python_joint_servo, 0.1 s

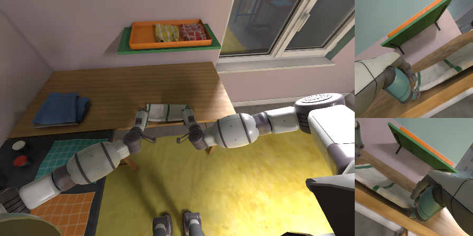R joints 70 42 -115 110 -30 -75 118, 619 -108 40, 58 3 -81, 81 4 58, 26, tips 21 35 153, 30 81 155, 6 81 155. L joints 31 45 -64 109 -37 -53 91, 634 146 39, 58 -3 -81, -81 4 -59, 25, tips 21 -35 153, 30 -81 154, 6 -81 154. Torso joints 558. Base. Head -6 54. Camera 115 -7 748, 58 -6 -81, -10 -100 0
right.servo_j([1.229, 0.733, -2.010, 1.924, -0.515, -1.301, 2.052])
right.gripper.move(0.026)
right.move_thumb(0.021, 0.035, 0.153)
right.move_index(0.030, 0.081, 0.155)
right.move_middle(0.006, 0.081, 0.155)
left.servo_j([0.545, 0.788, -1.111, 1.901, -0.646, -0.925, 1.589])
left.gripper.move(0.025)
left.move_thumb(0.021, -0.035, 0.153)
left.move_index(0.030, -0.081, 0.154)
left.move_middle(0.006, -0.081, 0.154)
torso.move(0.558)
base.move(0.000, 0.000, 0.000)
head.move(-0.099, 0.951)

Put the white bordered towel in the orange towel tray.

right.servo_j([1.249, 0.762, -2.007, 1.988, -0.471, -1.309, 2.012])
right.move_index(0.030, 0.082, 0.155)
left.servo_j([0.550, 0.821, -1.114, 1.964, -0.592, -0.957, 1.554])
torso.move(0.559)
head.move(-0.097, 0.951)
